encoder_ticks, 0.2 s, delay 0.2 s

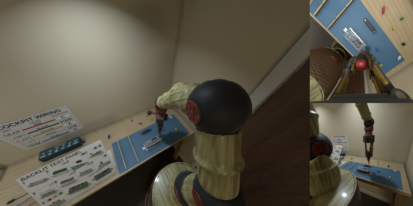R joints 10 -8 31 116 0 41 116, 425 -67 1067, 0 0 -100, 81 -59 0, 31. Torso joints 285. Base. Camera 49 156 1779, 64 -30 -71, -43 -90 0
2159,1953,2401,3365,2049,2519,3369,31,285,0,0,2048

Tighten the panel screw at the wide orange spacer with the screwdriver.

2158,1957,2401,3361,2048,2520,2735,22,285,0,0,2048
